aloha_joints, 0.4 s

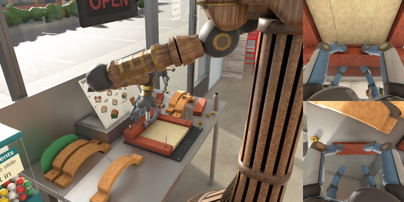R joints 62 72 -102 97 70 -81 -27, 662 -375 118, 0 0 -100, 42 91 0, 93, tips 0 -56 179, 56 0 178, 0 56 179, -56 0 179. L joints 26 73 -115 110 54 -74 49, 560 -2 70, 17 0 -99, -70 71 -12, 74, tips 0 47 178, 45 3 178, -2 -46 178, -47 -2 178. Torso joints 452. Base. Camera -125 1025 787, 47 -77 -43, -86 -50 -4
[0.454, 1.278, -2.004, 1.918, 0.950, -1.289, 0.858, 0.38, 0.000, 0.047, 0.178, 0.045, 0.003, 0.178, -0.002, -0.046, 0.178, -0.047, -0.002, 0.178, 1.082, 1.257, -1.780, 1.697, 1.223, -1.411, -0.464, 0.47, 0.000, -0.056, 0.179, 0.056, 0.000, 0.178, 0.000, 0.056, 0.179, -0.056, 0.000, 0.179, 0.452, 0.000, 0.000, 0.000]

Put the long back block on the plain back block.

[0.455, 1.279, -2.010, 1.915, 0.947, -1.278, 0.857, 0.41, 0.000, 0.051, 0.178, 0.048, 0.003, 0.178, -0.002, -0.050, 0.178, -0.050, -0.002, 0.178, 1.081, 1.257, -1.780, 1.694, 1.224, -1.410, -0.465, 0.47, 0.000, -0.056, 0.179, 0.056, 0.000, 0.178, -0.001, 0.056, 0.178, -0.055, 0.000, 0.179, 0.452, 0.000, 0.000, 0.000]
